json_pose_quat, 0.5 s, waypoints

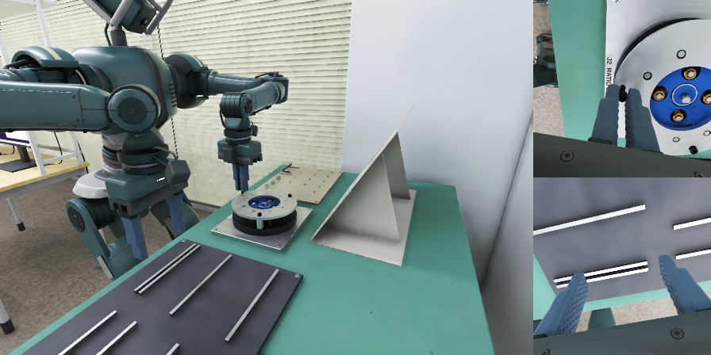R 432 -302 114, -1 1 -100, 1 -100 -1, 71. L 391 9 80, 0 0 -100, 99 -16 0, 8. Base. Camera 780 -574 363, -44 82 -35, 89 46 -3
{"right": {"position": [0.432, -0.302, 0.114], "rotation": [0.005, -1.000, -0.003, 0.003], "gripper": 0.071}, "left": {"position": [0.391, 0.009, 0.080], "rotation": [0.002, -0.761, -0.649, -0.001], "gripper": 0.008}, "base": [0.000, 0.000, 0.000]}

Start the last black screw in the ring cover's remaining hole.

{"left": {"position": [0.391, 0.008, 0.068], "gripper": 0.000}}
